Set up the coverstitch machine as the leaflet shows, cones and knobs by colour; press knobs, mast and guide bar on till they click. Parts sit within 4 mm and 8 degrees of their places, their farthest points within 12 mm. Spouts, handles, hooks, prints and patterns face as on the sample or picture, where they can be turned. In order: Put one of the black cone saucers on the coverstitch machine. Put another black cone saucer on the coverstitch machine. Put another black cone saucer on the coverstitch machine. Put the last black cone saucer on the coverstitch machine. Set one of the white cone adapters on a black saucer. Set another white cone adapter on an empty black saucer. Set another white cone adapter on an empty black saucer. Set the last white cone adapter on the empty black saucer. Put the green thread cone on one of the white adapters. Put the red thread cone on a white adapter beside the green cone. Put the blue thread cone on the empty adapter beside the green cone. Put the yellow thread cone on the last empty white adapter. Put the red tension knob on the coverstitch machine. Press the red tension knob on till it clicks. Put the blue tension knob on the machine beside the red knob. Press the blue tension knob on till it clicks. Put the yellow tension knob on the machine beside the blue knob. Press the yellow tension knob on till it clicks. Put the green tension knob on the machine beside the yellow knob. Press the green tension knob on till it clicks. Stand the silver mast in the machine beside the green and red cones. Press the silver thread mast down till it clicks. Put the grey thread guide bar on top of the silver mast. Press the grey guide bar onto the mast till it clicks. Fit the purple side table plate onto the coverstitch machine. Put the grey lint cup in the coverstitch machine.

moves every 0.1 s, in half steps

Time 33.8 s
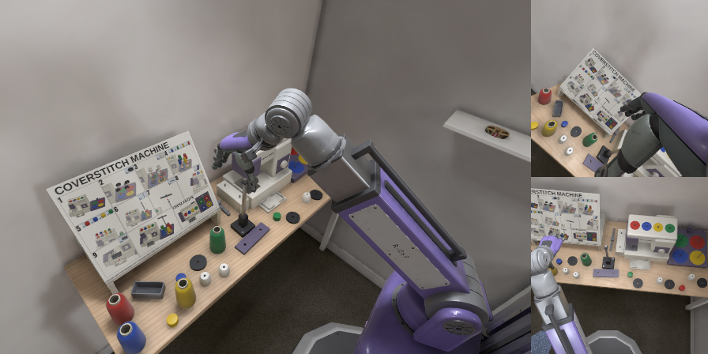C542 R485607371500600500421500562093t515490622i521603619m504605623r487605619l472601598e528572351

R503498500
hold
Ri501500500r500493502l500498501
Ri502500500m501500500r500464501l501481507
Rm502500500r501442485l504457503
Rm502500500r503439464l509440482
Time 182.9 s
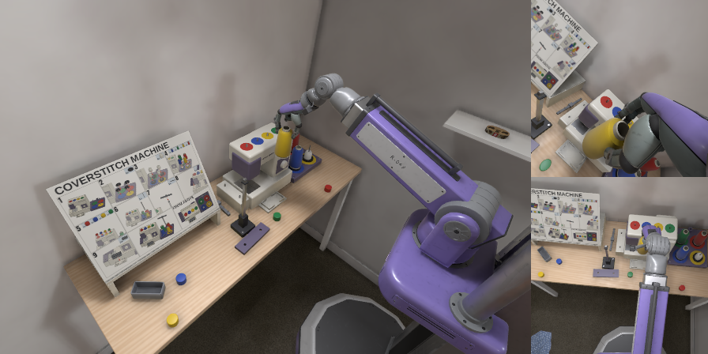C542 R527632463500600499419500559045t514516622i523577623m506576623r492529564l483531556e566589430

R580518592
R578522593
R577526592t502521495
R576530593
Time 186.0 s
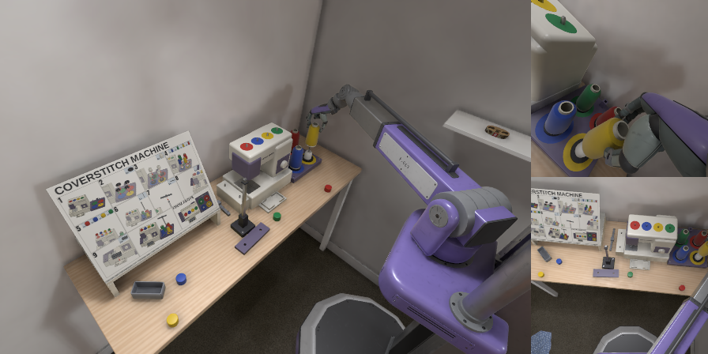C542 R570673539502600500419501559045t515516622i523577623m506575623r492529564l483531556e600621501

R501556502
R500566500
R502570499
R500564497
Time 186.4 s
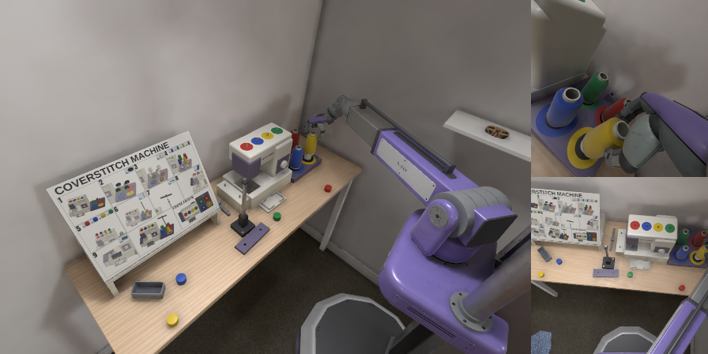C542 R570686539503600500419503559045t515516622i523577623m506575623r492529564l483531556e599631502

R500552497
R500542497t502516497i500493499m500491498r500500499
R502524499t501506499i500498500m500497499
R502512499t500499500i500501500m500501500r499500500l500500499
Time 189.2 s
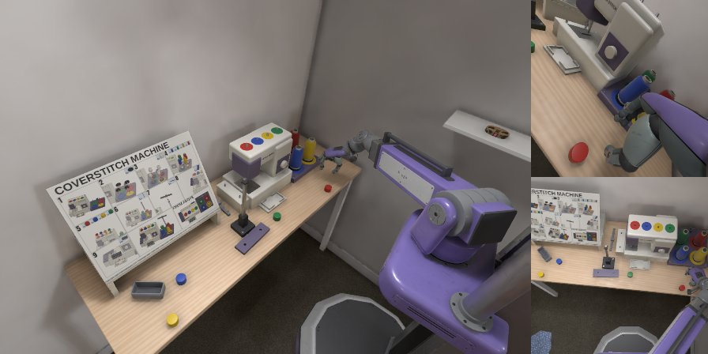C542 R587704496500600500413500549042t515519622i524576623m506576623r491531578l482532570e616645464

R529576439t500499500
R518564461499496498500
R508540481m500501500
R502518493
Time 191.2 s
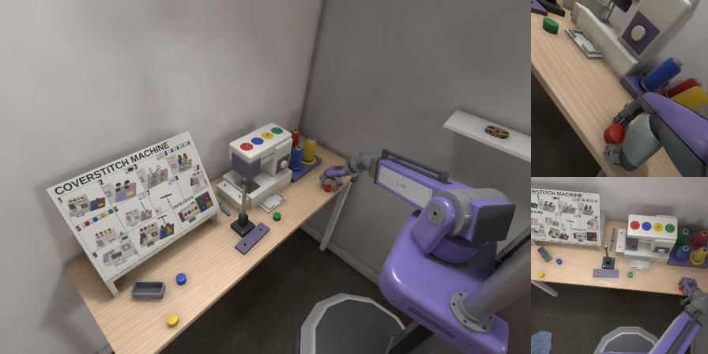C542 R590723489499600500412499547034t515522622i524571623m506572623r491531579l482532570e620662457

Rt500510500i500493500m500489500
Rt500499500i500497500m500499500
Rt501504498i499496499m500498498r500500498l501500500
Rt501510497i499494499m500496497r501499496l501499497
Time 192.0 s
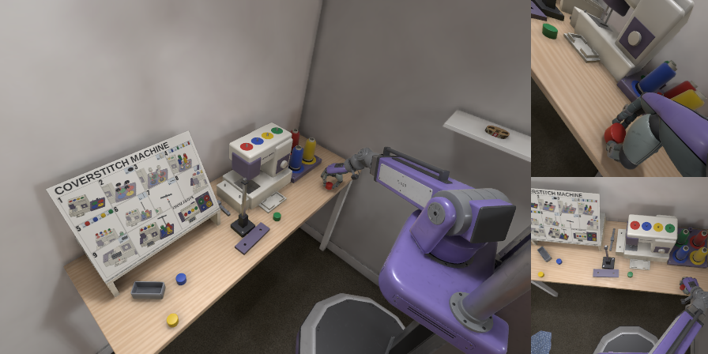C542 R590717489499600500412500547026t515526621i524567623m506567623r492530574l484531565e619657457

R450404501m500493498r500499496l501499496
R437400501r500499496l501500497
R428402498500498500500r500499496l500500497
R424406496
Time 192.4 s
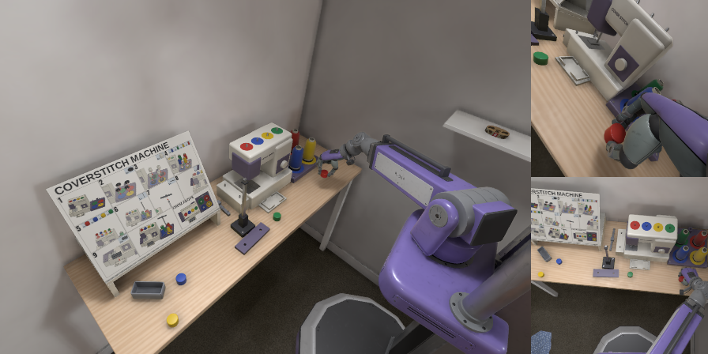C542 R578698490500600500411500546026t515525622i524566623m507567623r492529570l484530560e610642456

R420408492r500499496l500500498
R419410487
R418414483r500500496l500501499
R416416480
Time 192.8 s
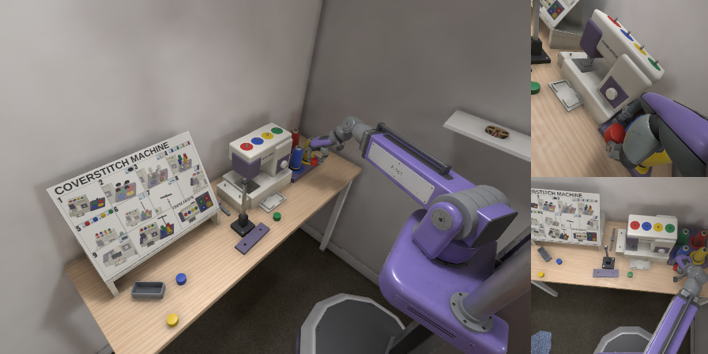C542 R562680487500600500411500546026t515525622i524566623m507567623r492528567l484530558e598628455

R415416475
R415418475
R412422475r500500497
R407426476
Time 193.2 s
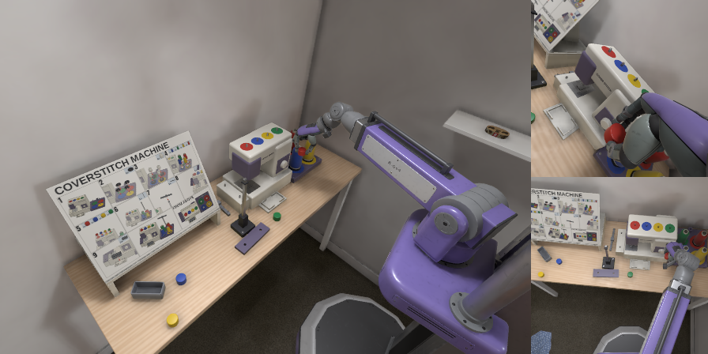C542 R546664483500600500411500546026t515525622i524566623m507567623r492528565l483531557e584615451

R403432477
R398436481
R394446484
R390454487
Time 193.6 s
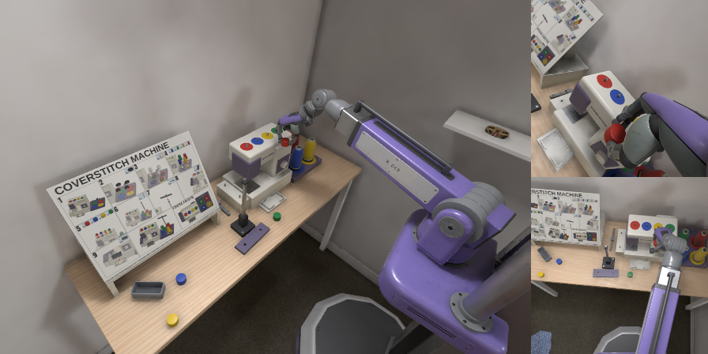C542 R526652479500600500411500546026t515525622i524566623m507567623r492528564l483531557e567605450

R389464488
R385470489
R389480491500502503500
R396490490
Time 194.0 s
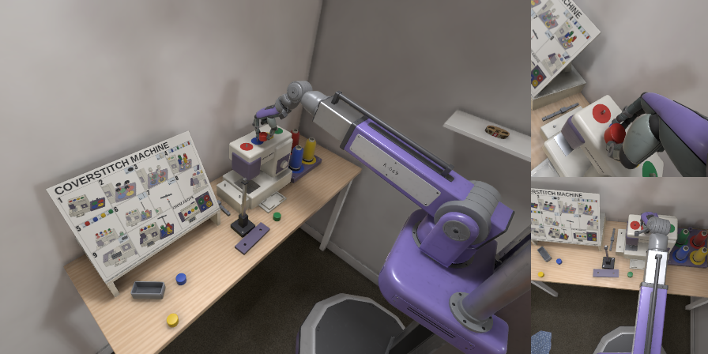C542 R503646477500600500411500546026t515525622i524566623m507567623r492528564l483531557e547600450

R418502493
R447518494
R475522497
R493514498
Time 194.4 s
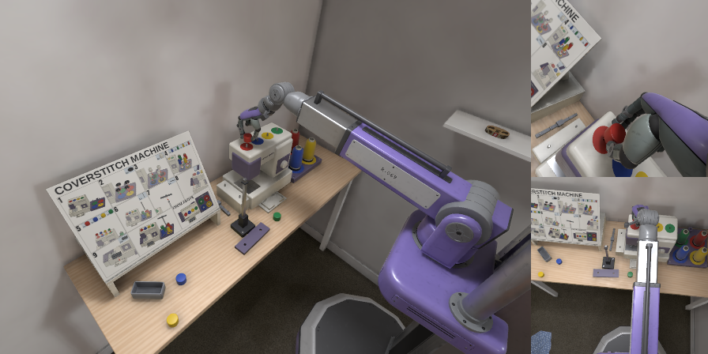C542 R491649475500600499412500547026t515525622i524566623m507567623r492528564l483531557e536602449

hold
R503498500
hold
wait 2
R504498499
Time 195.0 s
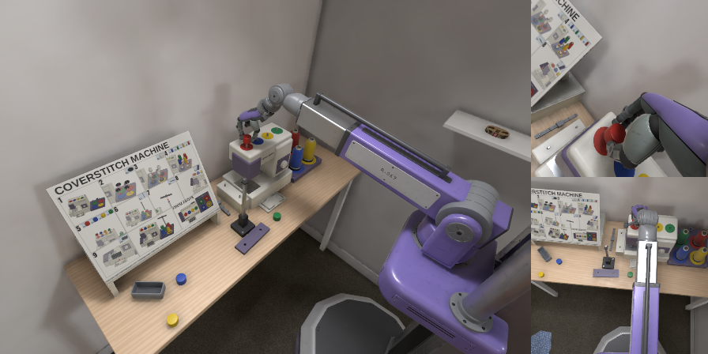C542 R490650475499600500412500547026t515525622i524566623m507567623r492528564l483531557e536603449

R506498501
hold
hold
hold
R502504499
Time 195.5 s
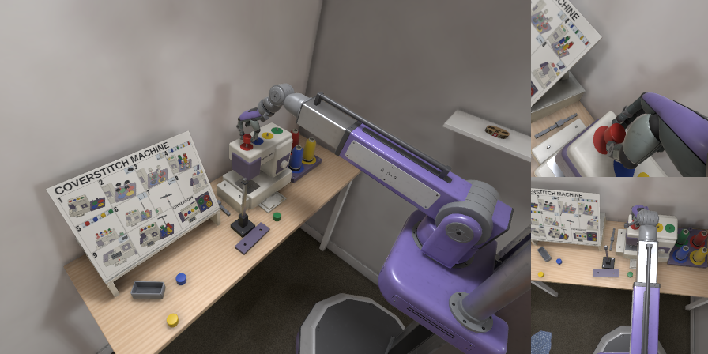C542 R491650476499600500412500547026t515525622i524566623m507567623r492528564l483531557e536603449

R502512499
R502516499
R502518499
R502518499
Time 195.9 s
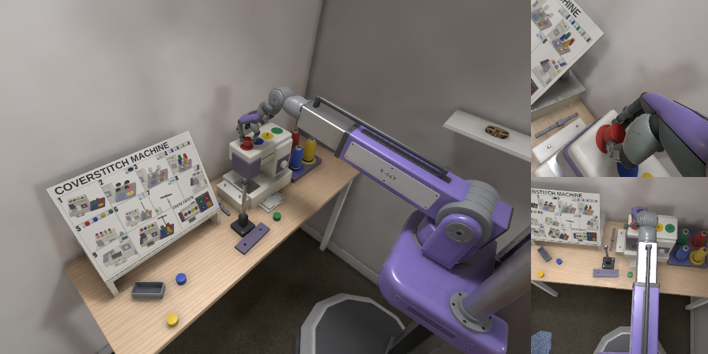C542 R491653475499600500412500547026t515525622i524566623m507567623r492528564l483531557e536605449

R502516499
R503510500
hold
hold
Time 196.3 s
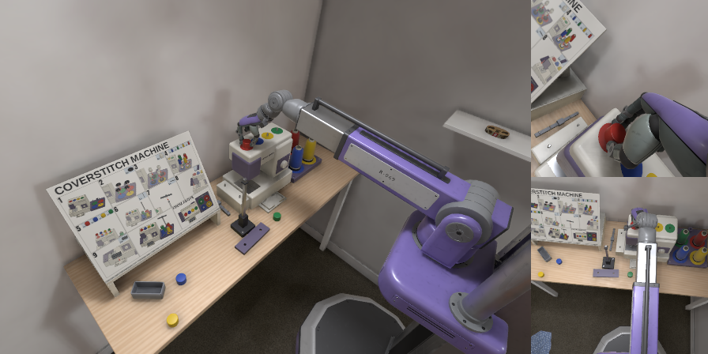C542 R490655475499600500412499547026t515526622i524566623m507567623r492528564l483531557e536607449

hold
R503500500498500501500t501506498i499496499m500497499r500500499l501500500
R503502500t500499500i499500500m500499500r500500501l499500500
Ri500501500m500501500r499500500l500500501
Rr500500499l500500501
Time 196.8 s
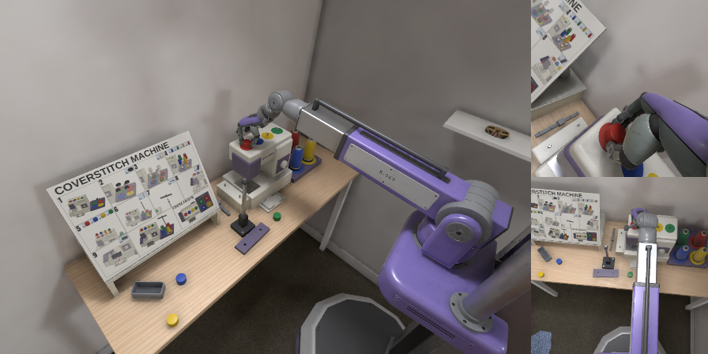C542 R490656476499600499412499547029t515524622i524567623m507568623r492528565l482531557e536608450

Rt500499500i500501500m500501500r500500499l501500500
Ri500501500m500501500
R502490499t500495500i500505500m500505500r500500501l500500501
R503484498t500495500i500508500m500506500r500501506l500500502
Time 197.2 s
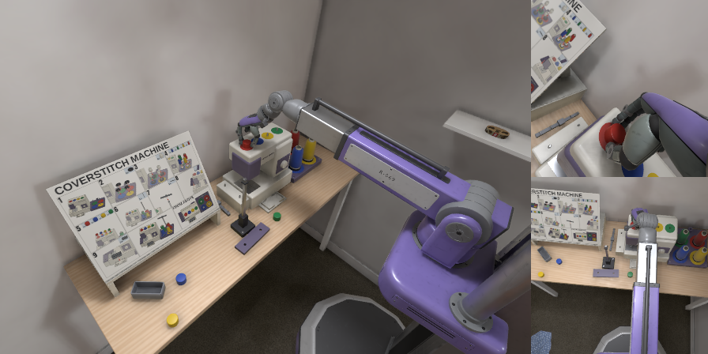C542 R490655475499600499412499547032t515522622i524569623m507570623r492528565l483531557e536607450

R509474495i499506500l500500508
R518468494499500496500t500499500r499502509l500500510
R533474487495500491500t500501500r499502508l499501510
R542488479496500488500r499501503l500500505
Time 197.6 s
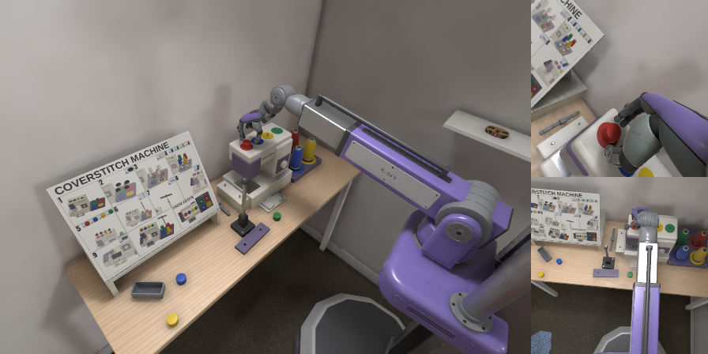C542 R493650474501600498412502547041t515519622i523575623m507575623r492530575l482531566e538603449

R533506484497500490500r500501502l500501502
R517516492r500501501l500501502
R504522499
R502528499i500500499l500501502
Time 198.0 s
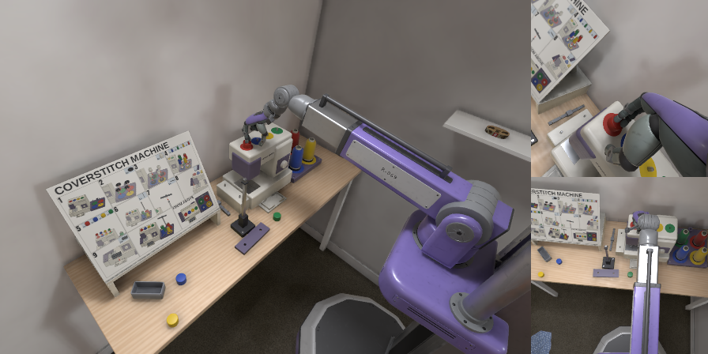C542 R498651472505600497412506547040t515520622i523575623m506575623r491531578l482532569e540603447

R503530500
R503532500
Ri500499500
R503526500
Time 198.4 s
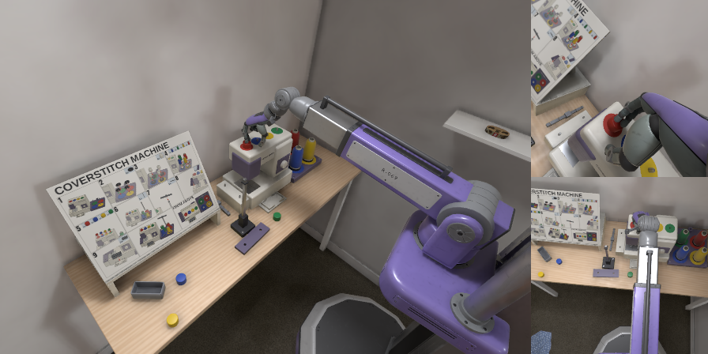C542 R497652472503600499412503547040t515520622i523575622m506574622r491532578l482532570e540604447

R503504500495500494500
R503482500
R501478502i501499500
hold
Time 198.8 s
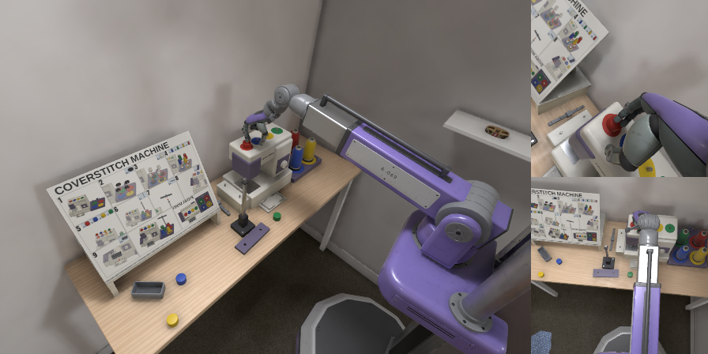C542 R498650472505600497412506547040t515520622i524574623m507575623r491532578l482532570e540601447

hold
Ri499500500
hold
R500490497t500498500i500503500m500502499
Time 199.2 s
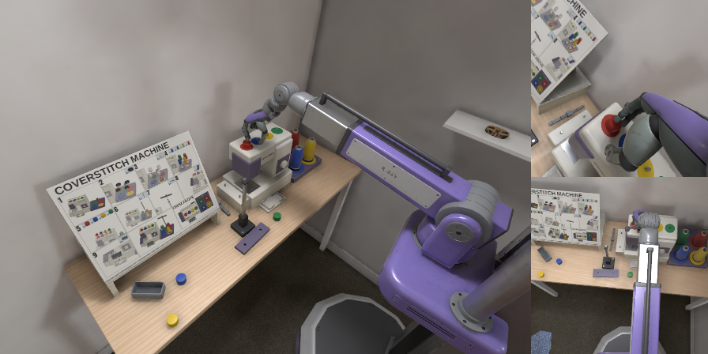C542 R498649472506600497412507547040t515520622i524574623m507575623r491532578l482532570e540601447

R498480491i500503500
R488478479
R475490461
R461510441501502502500
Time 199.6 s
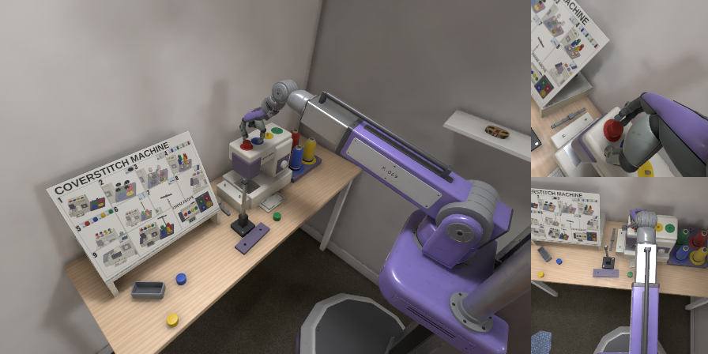C542 R495646468506600497412507547044t515518622i524577623m507577622r491532578l482532570e537598444

R448528424501504502500
R443540415501504502500
R441546412500504503500
R444548412500504503500
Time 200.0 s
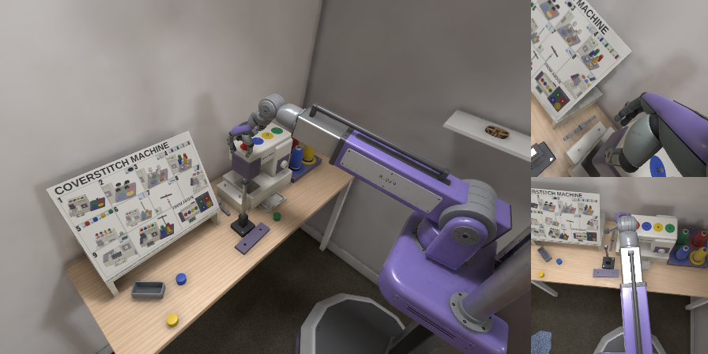C542 R484653452505600497413506549044t515518622i524577623m507577622r491532578l482532570e529604430

R445550414500504503500
R448550414501504502500
R449554413
R452554410501504502500
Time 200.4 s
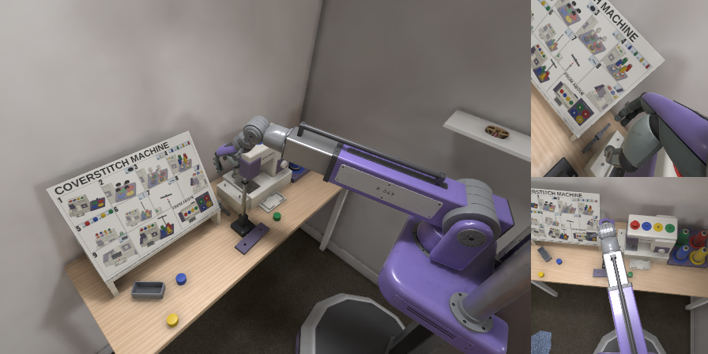C542 R473664435504600498414505551044t515518622i524577623m507577622r491532578l482532570e520613415

R455556411
R458556411500504503500
R461556411
R461558408500502503500
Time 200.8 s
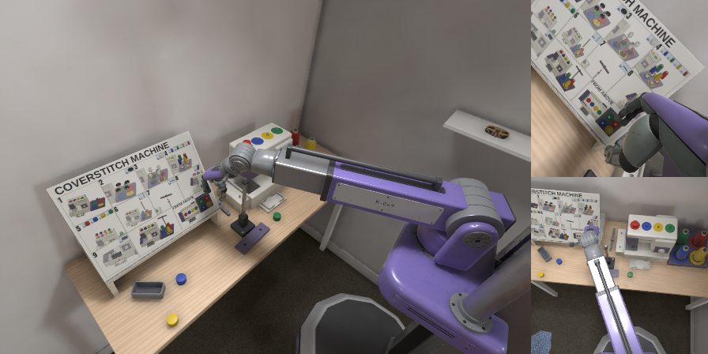C542 R464675418503600498416504554044t515518622i524577623m507577622r491532578l482532570e512623400

R462558410500502503500
R461556411500504503500
R462558410501504502500
R462558410
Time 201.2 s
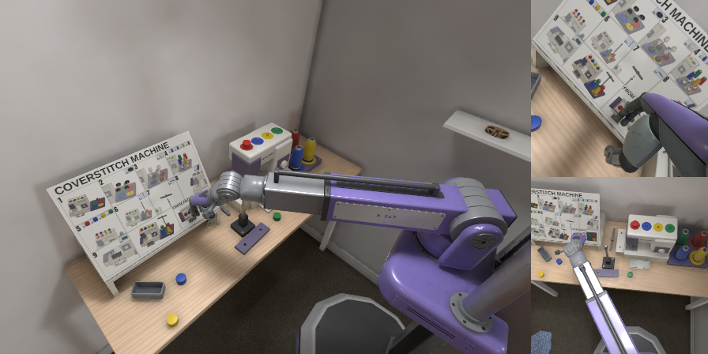C542 R456687400502600499417502556044t515518622i524577623m507577622r491532578l482532570e505633384

R462560410501502502500
R461560411500504503500
R461562411
R463564414500502503500
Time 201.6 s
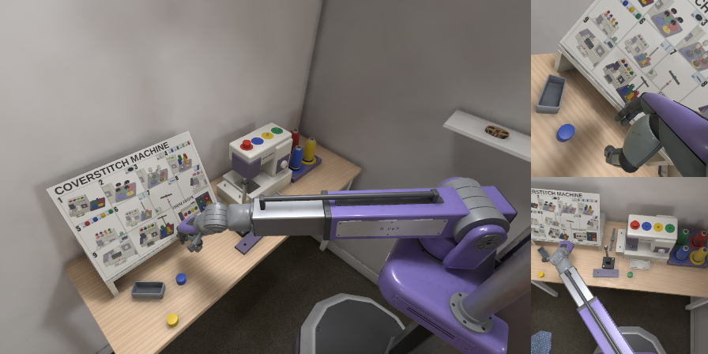C542 R448699382501600499418501557044t515518622i524577623m507577622r491532578l482532570e498644369

R466566418501502502500
R474566434501502502500
R484558457
R494542479
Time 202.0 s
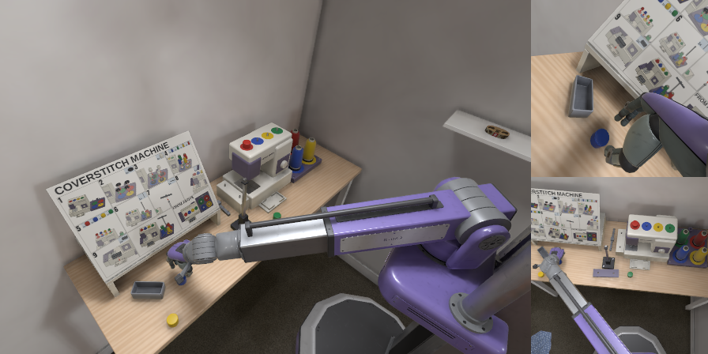C542 R443712369500600500419500558044t515518622i524577623m507577622r491532578l482532570e492656357

R499520493498500501500
hold
hold
R501496502
hold
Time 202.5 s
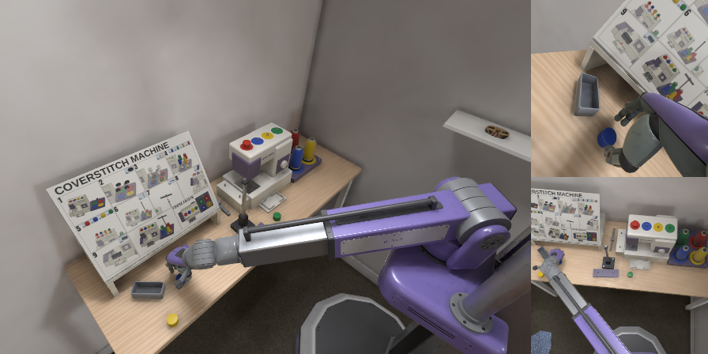C542 R442715368500600500419500558044t515518622i524577623m507577622r491532578l482532570e492658357

hold
hold
R501496502
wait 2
R501498502
hold
R501500502
R501514502
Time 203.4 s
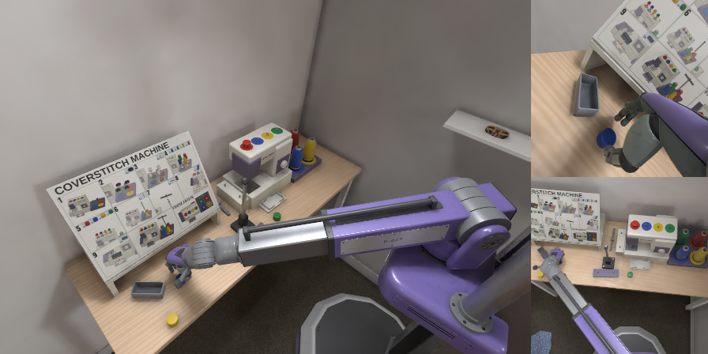C542 R442715369500600500419500558044t515518622i524577623m507577622r491532578l482532570e491658357

R501528502
R501536502
R503532500t500502500i500499500m500499500
R503522500t500506500i500495500m500496500
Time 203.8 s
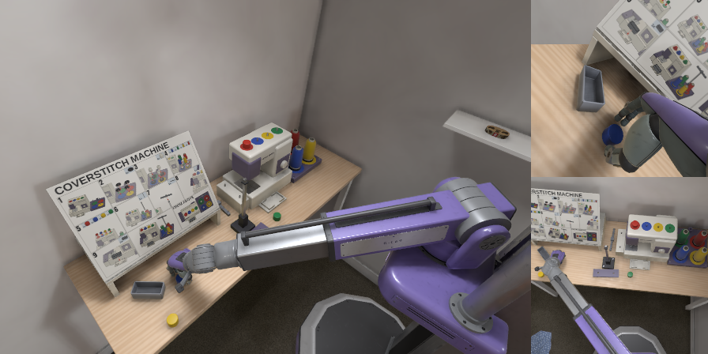C542 R442722369500600500419500558043t515519622i524577623m507577622r491532578l482532570e491663357

R502510499t500509500i500492500m500492500
Rt500511500i500489500m500490500
R501500502t500510500i500490500m500489500
R501498502502502499500t500500499i500495500m500498500
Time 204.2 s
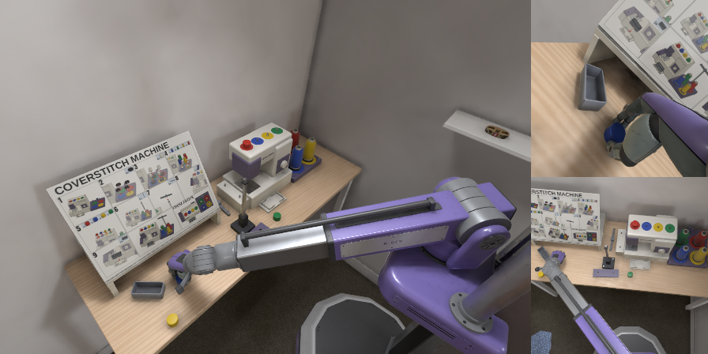C542 R442723369500600500419500558027t515526623i524568623m507568623r491532578l482532570e491665357

Rt501505498i499501500m499500499r500499499l501500500
R503498500500500500500t501511496i499500499m499499498r500499496l501499497
R503498500t502513496i499498499m500497498l502499496
R503494500t501510497i500495499r500499496
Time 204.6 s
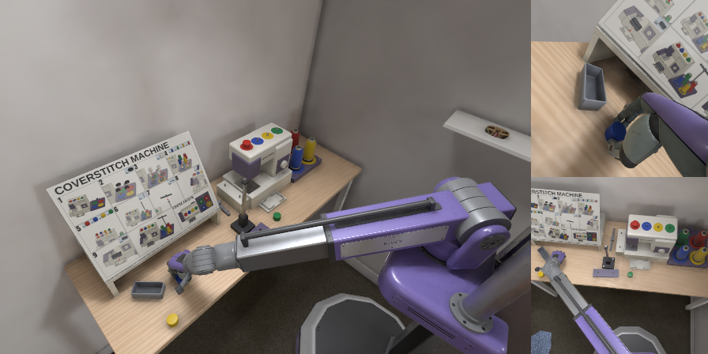C542 R442723369500600500419500559027t515528621i523570623m506570622r492531575l483531566e491665357

R501478502t501510498i499492499m500493499r500499496l502500496
R503456508r500499496l501499496
R514434527r500499496l501499496
R525422549t501511497r500499496l500499496
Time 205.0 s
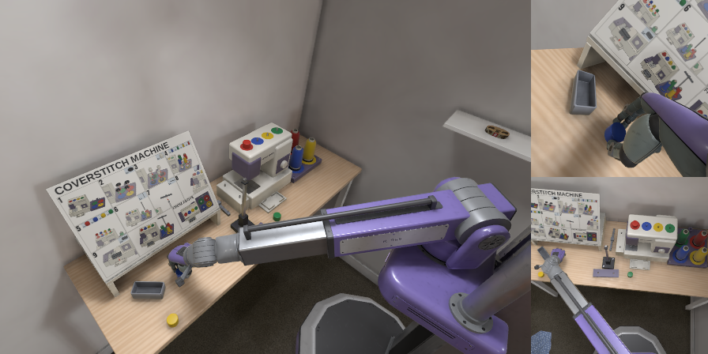C542 R443714372500600500419500559026t515527622i523569623m506568623r492529571l484530562e492659358

R534422570i500494499r500499496
R540424580r500499496
R542426589r500499496l501501498
R545428589
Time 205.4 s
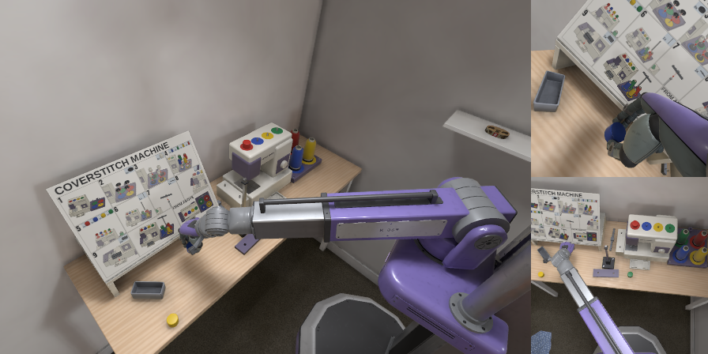C542 R451699387500600500419500559026t515527622i524569623m506568623r492528567l484530558e499646371

R543428591t500512497m500495498r500500496
R546430591
R544430592
R544432592
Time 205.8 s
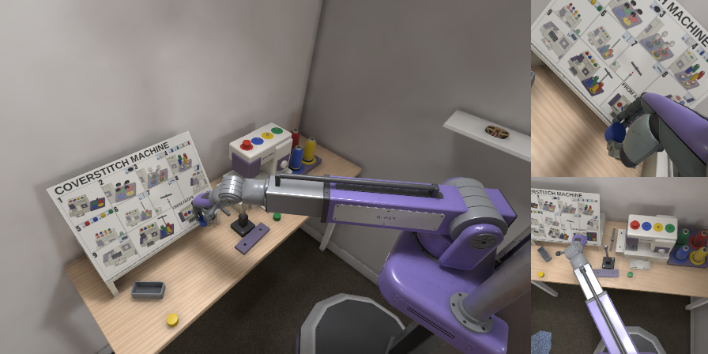C542 R459686405500600500419500559026t514527622i524569623m506569623r492528566l484531557e508634386

R544432592
R546432591
R546432591
R547432593
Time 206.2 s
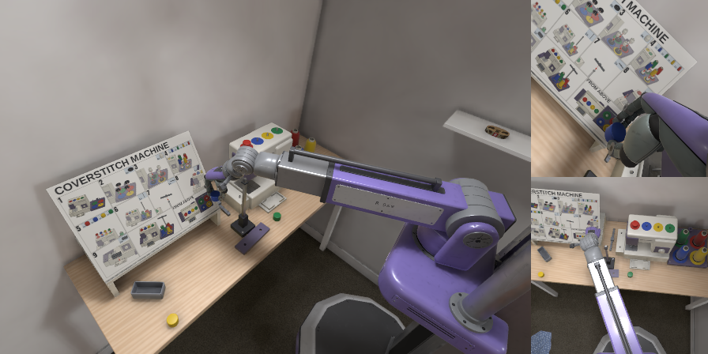C542 R467673423500600500419500558026t514527622i524569623m506569623r492528565l484531557e515623400

R550432593
R549432591
R550434590
R553434590t502511497i499494499r500501497
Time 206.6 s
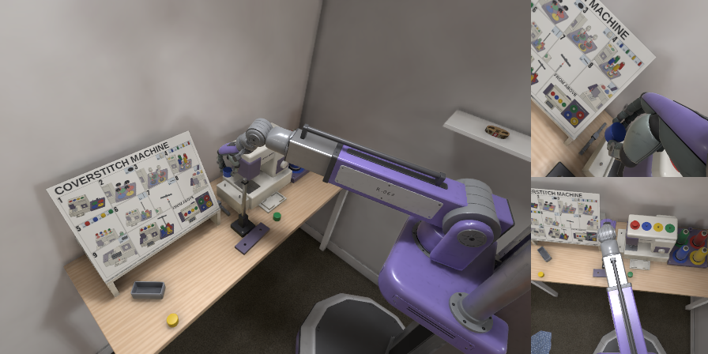C542 R477660441500600500419500559026t514527622i524569623m506569623r492528565l484531557e523613415

R554436592
R554438592
R556444594
R557448595
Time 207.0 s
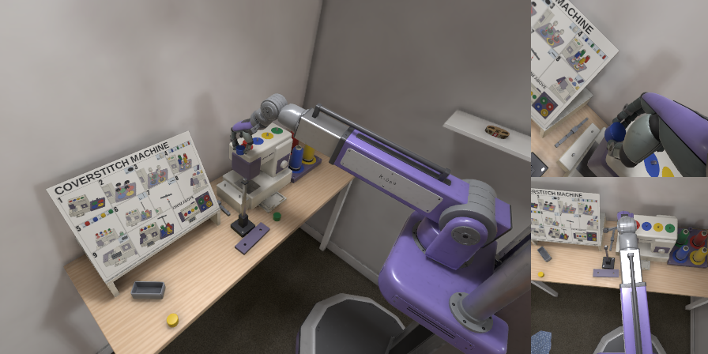C542 R487649459500600500419500558026t515527622i524569623m506569623r492529564l484531557e531603430

R558460600
R556472604
R555490602
R550504596
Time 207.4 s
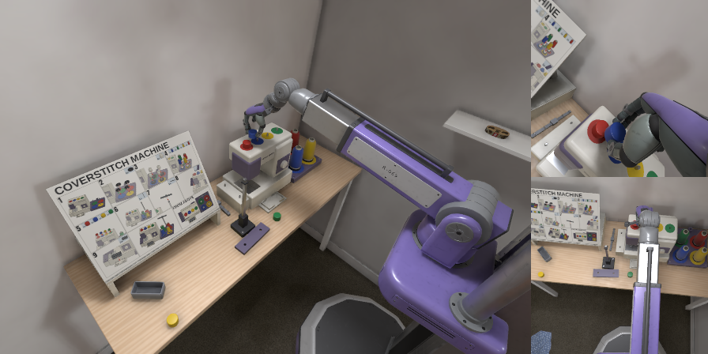C542 R497644479500600500419500558026t515527622i524569623m506569623r492529564l484531557e540598447

R536522568
R521532542
R511526517502502499500
hold
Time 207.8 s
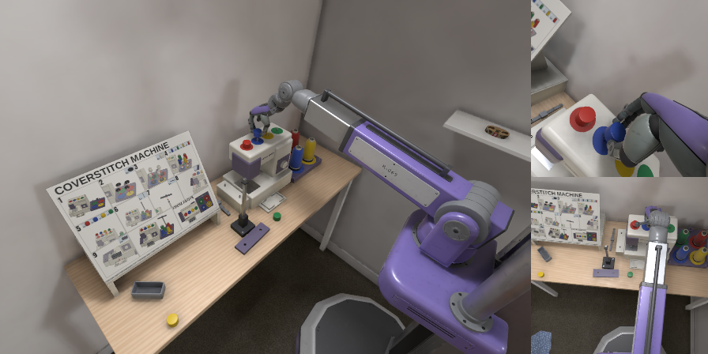C542 R501650487500600500419500559026t515527622i524569623m506569623r492529564l484531557e543602456

hold
R502498499
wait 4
R503500498
hold
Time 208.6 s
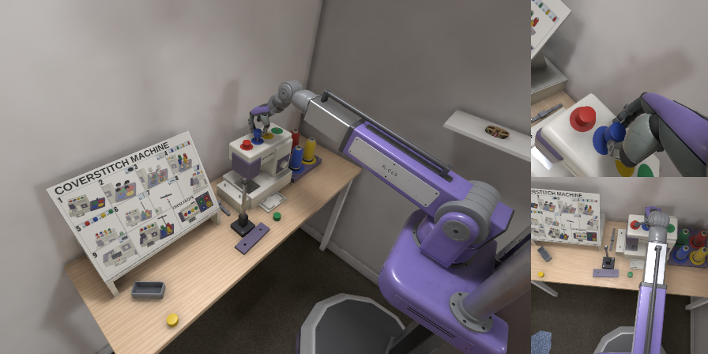C542 R501650487500600500419500559026t515527622i524569623m506569623r492529564l484531557e543603455

R502498499
hold
hold
R504506499
R506512498
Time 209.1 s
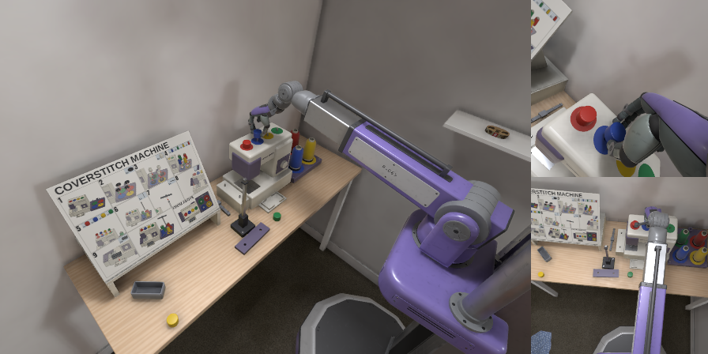C542 R501650486500600500419500559026t515527622i524569623m506569623r492529564l484531557e543603455

R506518498500500503500
R503518498
R502518499
R500514500
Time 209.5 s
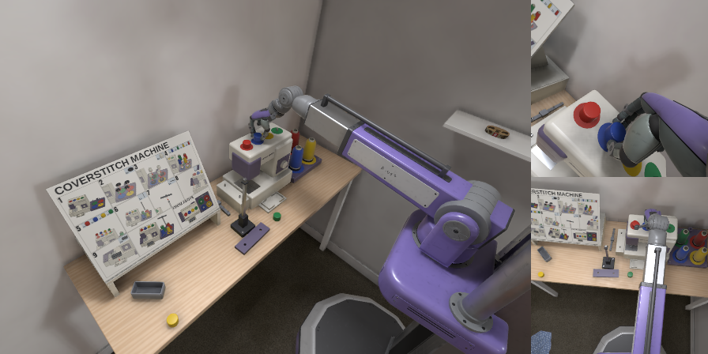C542 R501654486499600500419499559026t515527622i524569623m506569623r492529564l484531557e544606455

R502508499
hold
hold
R503498500
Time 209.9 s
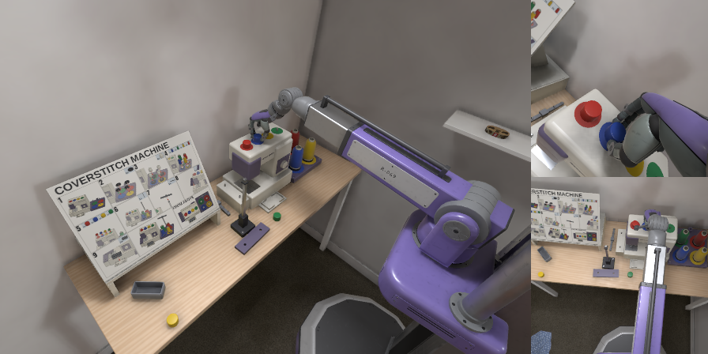C542 R501655486499600500419499559026t515527622i524569623m506569623r492529564l484531557e544607455

hold
R503500500t500506498i499497499m500497499r500500499l500500501
Rt499500500i500501500m500501500r500499500l501500500
R502502499t500499500r499500500l501500500
